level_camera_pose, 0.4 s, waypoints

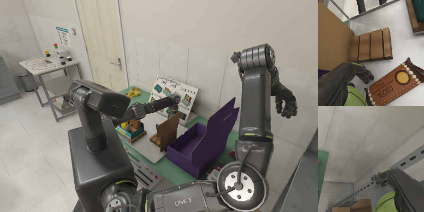R 333 351 490, 0 100 0, 96 0 27, 96, tips 15 -12 123, 21 106 124, 4 106 125, -12 107 122, -28 105 102. L 66 866 1070, 7 95 32, 21 -33 92, 67, tips 15 -6 124, 24 -88 126, 6 -88 126, -10 -40 66, -22 -39 60. Base. Camera 1732, -1 54 84, 100 2 0
R583588373500600500596500527096t500500500i500500500m500500500r500500500l500500500 L517717517507595532521467592067t500500500i500500500m500500500r500500500l500500500 B500500500

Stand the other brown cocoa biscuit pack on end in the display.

R583588372 L517719518507594532521467592067
